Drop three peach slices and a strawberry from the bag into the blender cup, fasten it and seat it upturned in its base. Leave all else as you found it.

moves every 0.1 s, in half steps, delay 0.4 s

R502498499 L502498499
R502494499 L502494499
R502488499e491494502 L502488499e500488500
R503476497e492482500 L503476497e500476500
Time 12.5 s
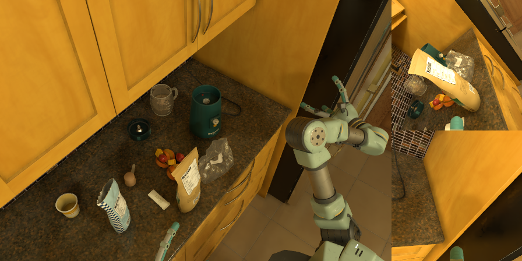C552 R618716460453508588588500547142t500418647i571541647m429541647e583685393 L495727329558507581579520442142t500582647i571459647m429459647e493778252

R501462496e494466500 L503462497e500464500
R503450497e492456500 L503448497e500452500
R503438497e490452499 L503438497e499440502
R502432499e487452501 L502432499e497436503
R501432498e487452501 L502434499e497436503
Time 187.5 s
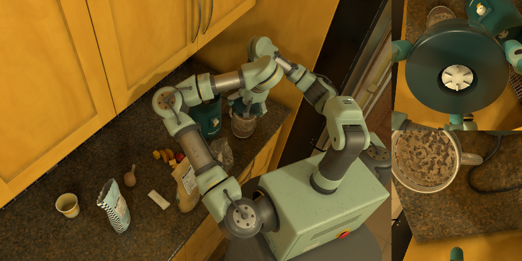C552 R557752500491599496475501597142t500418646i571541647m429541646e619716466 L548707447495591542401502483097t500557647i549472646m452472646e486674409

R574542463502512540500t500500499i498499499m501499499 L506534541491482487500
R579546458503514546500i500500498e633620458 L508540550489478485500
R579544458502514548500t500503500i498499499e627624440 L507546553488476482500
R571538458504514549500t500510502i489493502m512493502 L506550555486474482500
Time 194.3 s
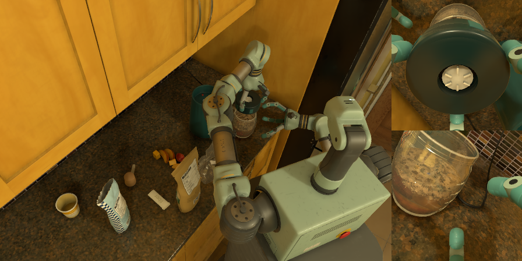C552 R580776489406516531531500595117t500388626i538522647m462522646e648788405 L558746486500600500449500414097t500557647i548472646m451472646e521698426

R445518513
R451514512
R454512509e453498515
R456508509 L500496494
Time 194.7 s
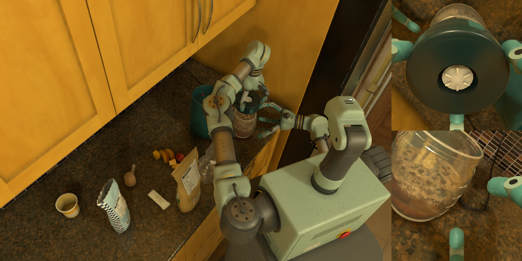C552 R576778490406515531531500595117t500388626i538522647m462522646e645788405 L558746486500600500449500414097t500557647i548472646m451472646e521698426

R458508510
R461506508
R472504505
hold
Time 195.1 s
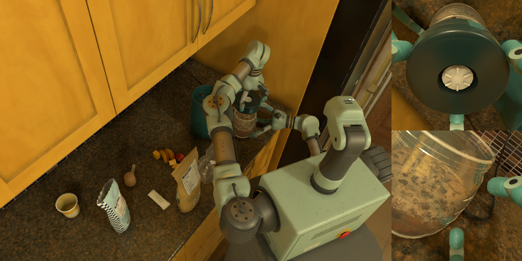C552 R567781493406515530531500595117t500388626i538522647m462522646e638788407 L558746486500600500449500414097t500557647i548472646m451472646e522698426

R494498498
hold
hold
R499496498
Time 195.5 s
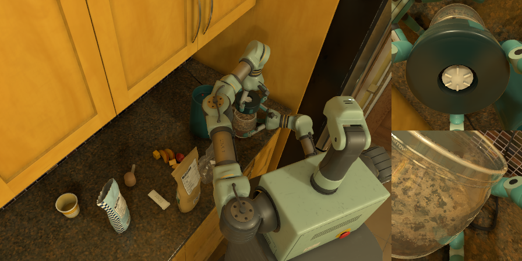C552 R562783495406516530531500595117t500388626i538522647m462522646e632788409 L558746486500600500449500414097t500557647i548472646m451472646e521698426

hold
hold
hold
Rt500509508i493496500m507496500
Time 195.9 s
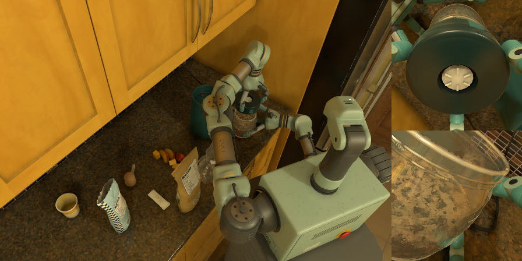C552 R561783495406516531531500595117t500388626i538522647m462522646e632788409 L558746486500600500449500414097t500557647i548472646m451472646e521698426

Rt500520515
Rt500520514
Rt500523513
Rt500523511i495494499m504495499
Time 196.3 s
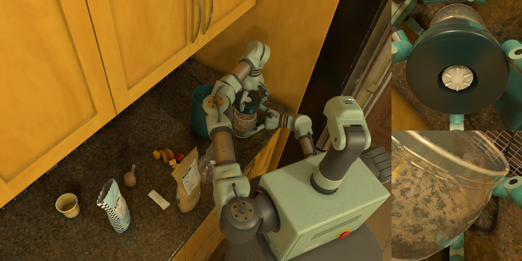C552 R561783495406516531531500595116t500389627i538522647m462522646e632788409 L558746486500600500449500414097t500557647i548472646m451472646e521698426

Rt500524511i493489498m506489499
Rt500526510i491481496m508482497
Rt500527510i491480496m509480496
hold
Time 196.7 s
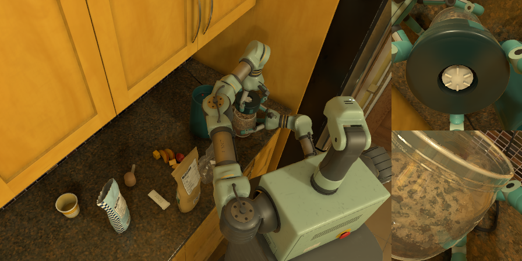C552 R561783495406515530531500595103t500405639i533525647m467524647e632788409 L558746486500600500449500414097t500557647i548472646m451472646e521698426

Rm509480496
hold
hold
Lt499470496i465520491m538522490
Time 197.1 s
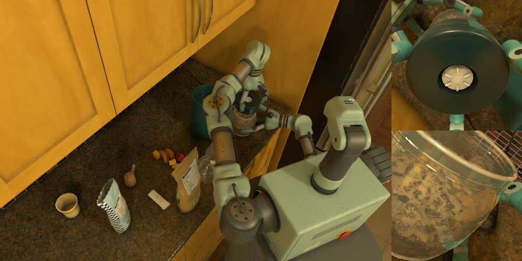C552 R561783495406516531531500595102t500407641i533526648m467526648e632788409 L558746486500600500449500414097t500557647i548472646m451472646e521698426

hold
hold
Lt499470496m540523489
hold
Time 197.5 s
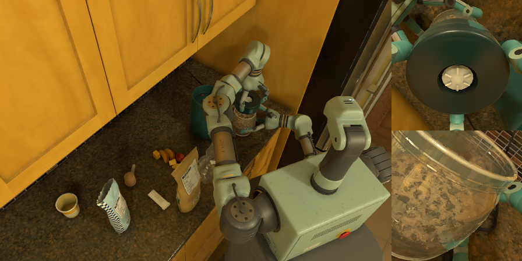C552 R561783495406516531531500595102t500407641i533526648m467526648e632788409 L558746486500600500449500414097t500557647i549472646m451472646e521698426

hold
hold
hold
hold
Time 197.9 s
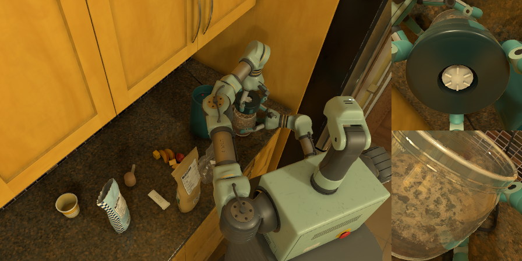C552 R561783495406516531531500595102t500408641i533526648m467526648e632788409 L558746486500600500449500414097t500558647i549472646m452472646e521698426

hold
hold
hold
hold
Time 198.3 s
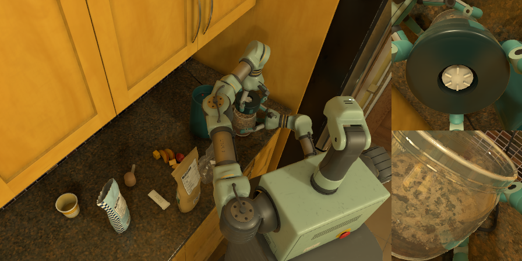C552 R561783495406516531531500595102t500408641i533526648m467526648e632788409 L558746486500600500449500414097t500558647i549472646m452472646e521698426

hold
hold
hold
hold
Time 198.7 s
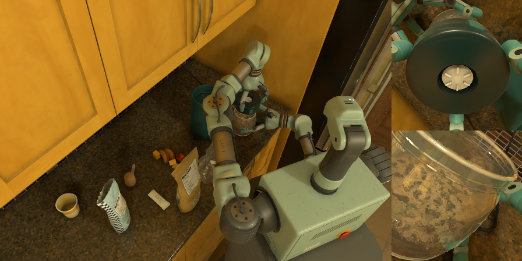C552 R561783495406516531531500595102t500408641i533526648m467526648e632788409 L558746486500600500449500414097t500558647i549472646m452472646e521698426

hold
Lt499470496i464518491m539523489
hold
hold
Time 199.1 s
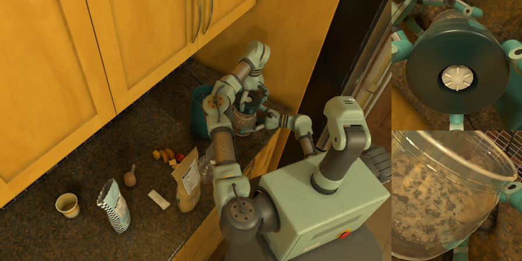C552 R561783495406516531531500595102t500408641i533526648m467526648e632788409 L558746486500600500449500414097t500558647i549472646m452472646e521698426

Lt499470496m538523490
hold
hold
hold
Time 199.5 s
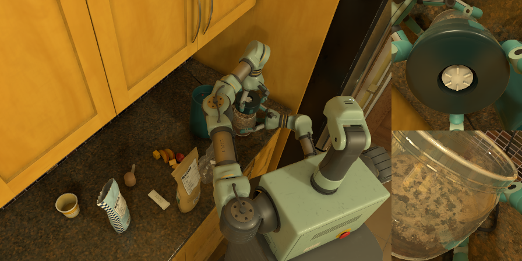C552 R561783495406516531531500595102t500408641i533526648m467526648e632788409 L558746486500600500449500414097t500557647i549472646m451472646e521698426

hold
hold
hold
hold
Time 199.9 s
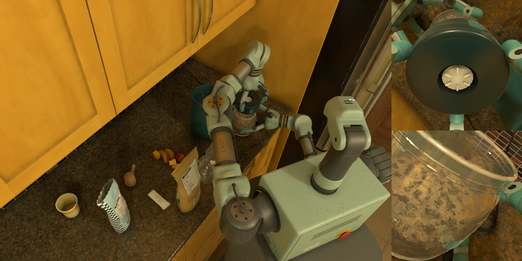C552 R561783495406516531531500595102t500408641i533526648m467526648e632788409 L558746486500600500449500414097t500557647i549472646m451472646e521698426

hold
hold
hold
hold
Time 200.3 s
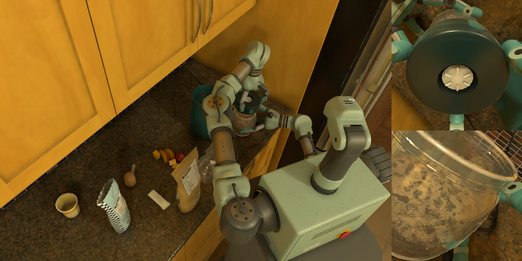C552 R561783495406516531531500595102t500408641i533526648m467526648e632788409 L558746486500600500449500414097t500557647i549472646m451472646e521698426

hold
hold
hold
hold
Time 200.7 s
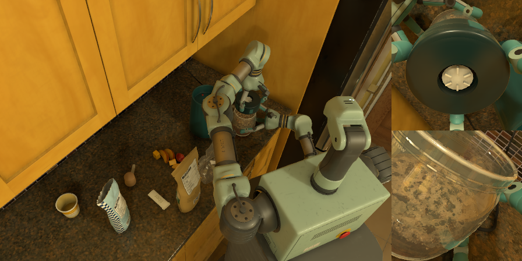C552 R561783495406516531531500595102t500408641i533526648m467526648e632788409 L558746486500600500449500414097t500557647i549472646m451472646e521698426

hold
hold
hold
hold
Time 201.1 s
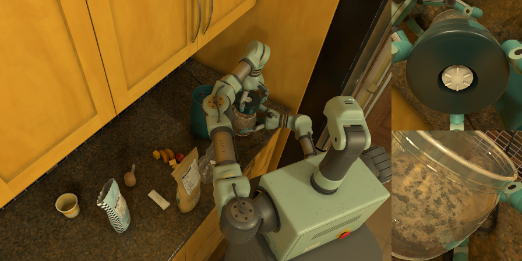C552 R561783495406516531531500595102t500408641i533526648m467526648e632788409 L558746486500600500449500414097t500557647i549472646m451472646e521698426

hold
hold
hold
hold
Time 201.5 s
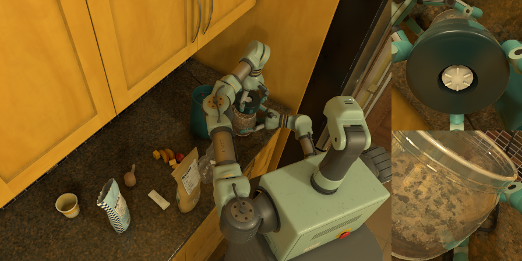C552 R561783495406516531531500595102t500408641i533526648m467526648e632788409 L558746486500600500449500414097t500557647i549472646m451472646e521698426

hold
hold
hold
hold
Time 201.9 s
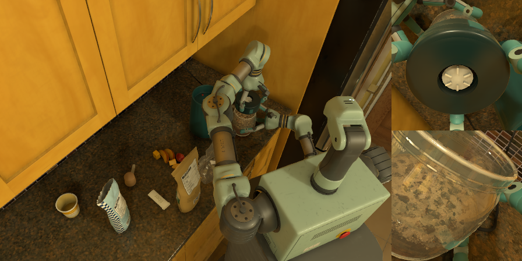C552 R561783495406516531531500595102t500408641i533526648m467526648e632788409 L558746486500600500449500414097t500557647i549472646m451472646e521698426

hold
hold
hold
hold
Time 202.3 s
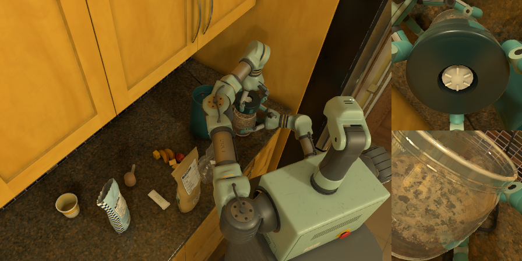C552 R561783495406516531531500595102t500408641i533526648m467526648e632788409 L558746486500600500449500414097t500557647i549472646m451472646e521698426

hold
hold
hold
L498518499
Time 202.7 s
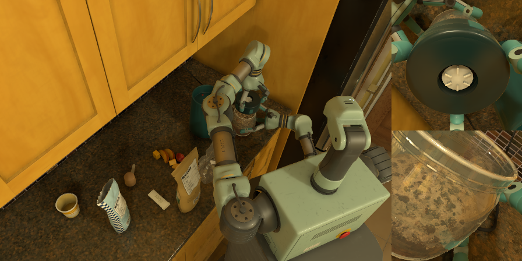C552 R561783495406516531531500595102t500408641i533526648m467526648e632788409 L558746486500600500449500414097t500557647i549472646m451472646e521698426

L497538505
L496554507
L494556507
L495544505
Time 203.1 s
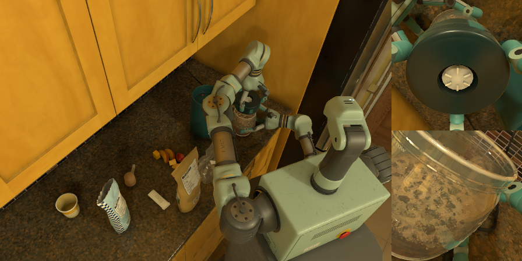C552 R561783495406516531531500595102t500408641i533526648m467526648e632788409 L558746486500600500449500414097t500557647i549472646m451472646e521698426

L496534501
L499524498
L499520496
L499518496
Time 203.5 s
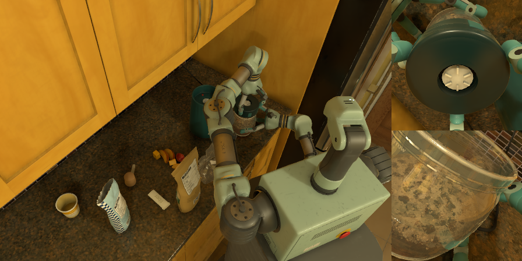C552 R561783495406516531531500595102t500408641i533526648m467526648e632788409 L557755488500600500449500414097t500557647i549472646m451472646e523703426

L499520496t499470496i465519491m539521490
hold
hold
Li463521492
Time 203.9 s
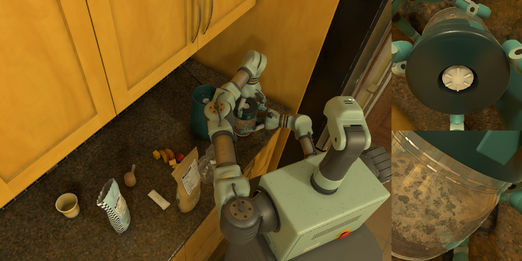C552 R561783495406516531531500595102t500408641i533526648m467526648e632788409 L557759488500600500449501414097t500558647i548472646m451472646e523706426

hold
L499516496
hold
hold
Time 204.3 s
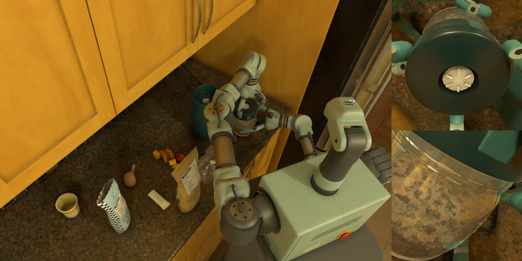C552 R561783495406516531531500595102t500408641i533527648m467526648e632787410 L557759488501600501449502414097t500558647i548472645m451472646e523707426

hold
hold
hold
hold
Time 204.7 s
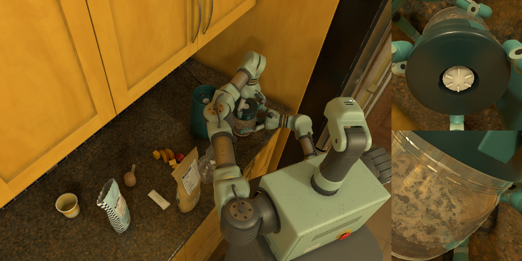C552 R561783495406516531531500595102t500408641i533527648m467526648e632787410 L557759488501600501449502414097t500558647i548473645m451472646e522707426

hold
hold
hold
hold
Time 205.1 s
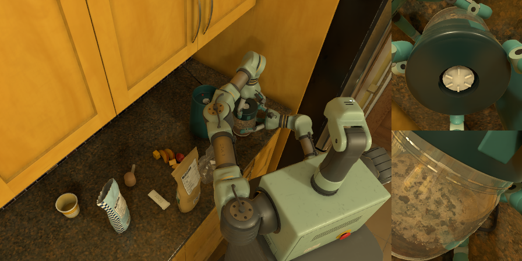C552 R561783495406516531531500595102t500408641i533527648m467526648e632787410 L557759488502600501449502414097t500558647i548473645m451472646e522707426

hold
hold
hold
L499516496
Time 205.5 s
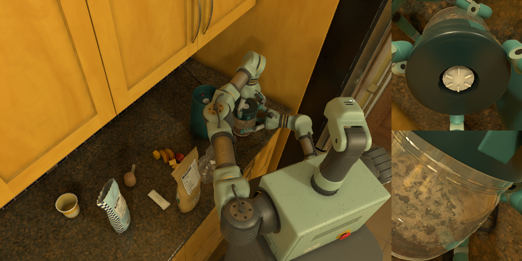C552 R561783495406516531531500595102t500408641i533527648m467526648e632787410 L557759488502600501449502414097t500558647i548473645m451472646e522707426

hold
hold
hold
hold
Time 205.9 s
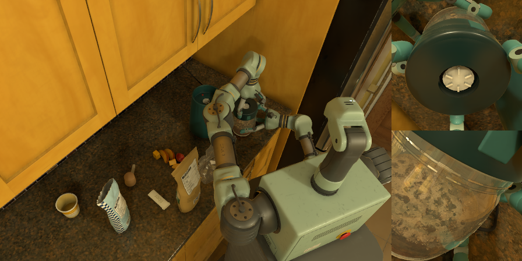C552 R561783495406516531531500595102t500408641i533527648m467526648e632787410 L557759488502600501449502414097t500558647i548473645m451472646e522707426

hold
L499502496
L501492498
L500494500
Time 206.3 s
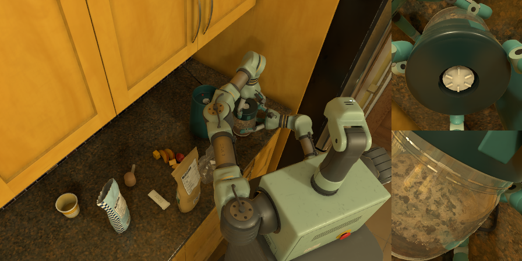C552 R561783495406516531531500595102t500408641i533527648m467526648e632787410 L557759488502600501449502414097t500558647i548473645m451472646e522707426

L502500501
L501508498t500471496i461521491m537523490
L501512496
L499512496
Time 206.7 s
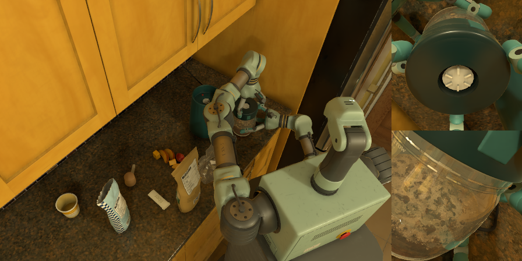C552 R561783495406516531531500595102t500408641i533527648m467526648e632788410 L557759489501600501449501414097t500558647i549473645m452472646e523707426

hold
hold
hold
hold
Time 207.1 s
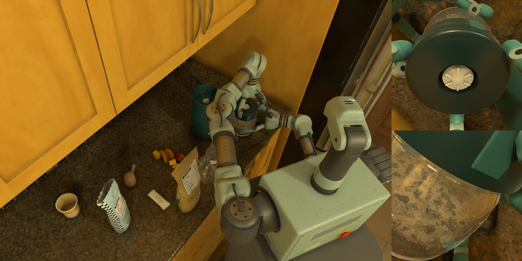C552 R561783495406516531531500595102t500408641i533527648m467526648e632788409 L558761489501600500449500414097t500558647i549473646m451472646e524707426

hold
hold
hold
hold
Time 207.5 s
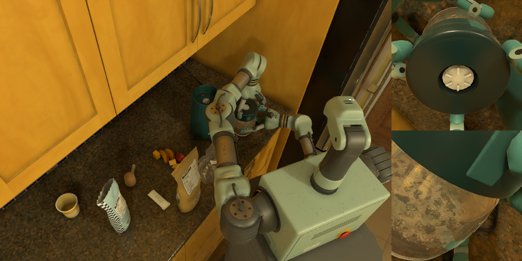C552 R561783495406516531531500595102t500408641i533527648m467526648e632788409 L558761489500600500449500414097t500558647i549473646m451472646e524707426

hold
hold
hold
hold
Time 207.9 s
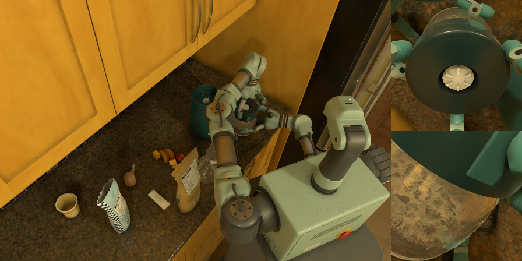C552 R561783495406516531531500595102t500408641i533527648m467526648e632788409 L558761489500600500449500414097t500558647i549473646m451472646e524707426

hold
hold
hold
hold
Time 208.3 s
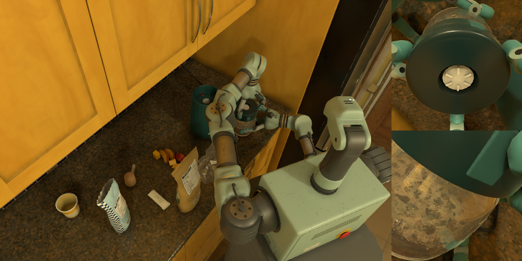C552 R561783495406516531531500595102t500408641i533527648m467526648e632788409 L558761489500600500449500414097t500558647i549473646m451472646e524707426

hold
hold
hold
hold
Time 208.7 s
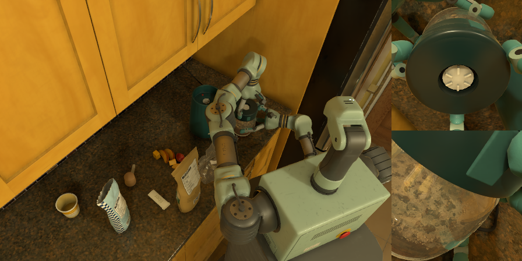C552 R561783495406516531531500595102t500408641i533527648m467526648e632788409 L558761489500600500449500414097t500558647i549473646m451472646e524707426

hold
hold
hold
hold
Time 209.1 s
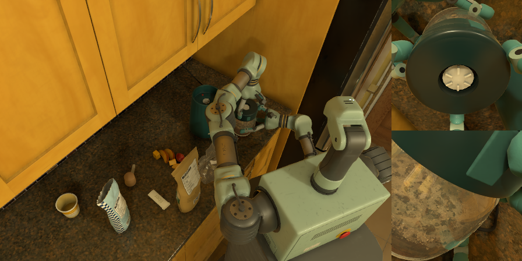C552 R561783495406516531531500595102t500408641i533527648m467526648e632788409 L558761489500600500449500414097t500558647i549473646m451472646e524707426

hold
hold
hold
Li462520491m538521491
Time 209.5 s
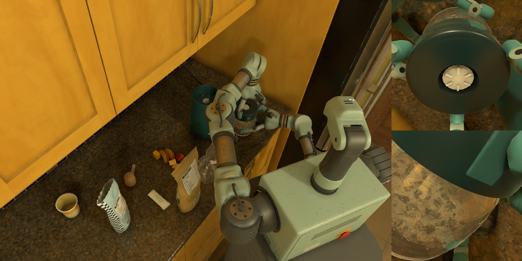C552 R561783495406516531531500595102t500408641i533527648m467526648e632788409 L558761489500600500449500414097t500558647i549473646m451472646e524707426

hold
hold
hold
hold
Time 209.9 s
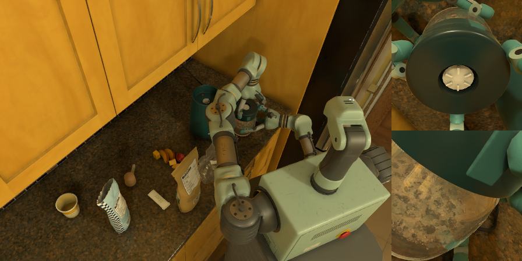C552 R561783495406516531531500595102t500408641i533527648m467526648e632788409 L558761489500600500449500414097t500558647i549473646m451472646e524707426

hold
hold
hold
hold
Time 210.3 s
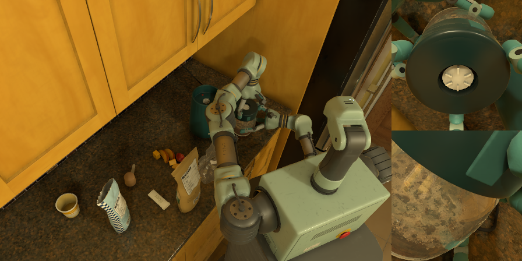C552 R561783495406516531531500595102t500408641i533527648m467526648e632788409 L558761489500600500449500414097t500558647i549473646m452472646e524707426

hold
hold
hold
hold
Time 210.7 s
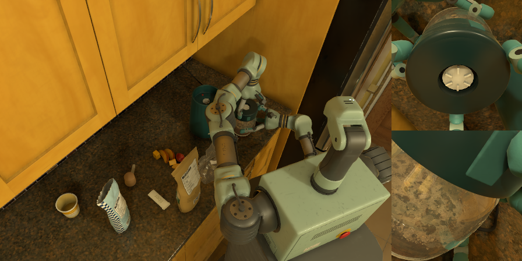C552 R561783495406516531531500595102t500408641i533527648m467526648e632788409 L558761489500600500449500414097t500558647i549473646m452472646e524707426

Lm538523491
hold
hold
hold
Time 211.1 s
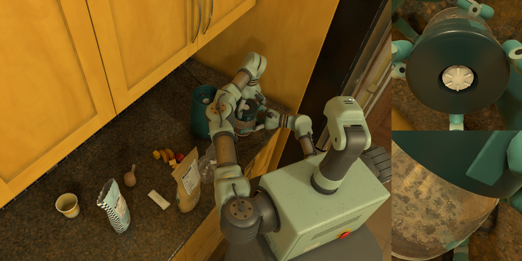C552 R561783495406516531531500595102t500408641i533527648m467526648e632788409 L558761489500600500449500414097t500558647i549473646m452472646e524707426

hold
hold
hold
hold
